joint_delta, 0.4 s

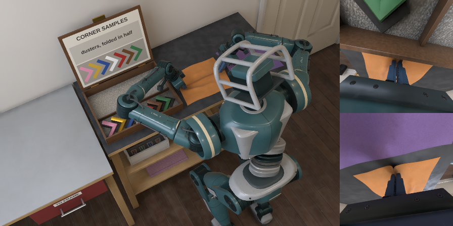R joints 68 49 -66 106 93 -79 -35, 452 -133 25, 2 44 -90, -100 4 0, 2. L joints 102 39 -110 103 112 -55 -38, 456 77 26, -1 -42 -91, 100 -4 1, 4. Torso joints 263. Base. Camera -604 589 1521, 53 -21 -83, -47 -88 -8

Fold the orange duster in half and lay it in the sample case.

R587482540493565415543503 L576504544492570415507496 B500500500
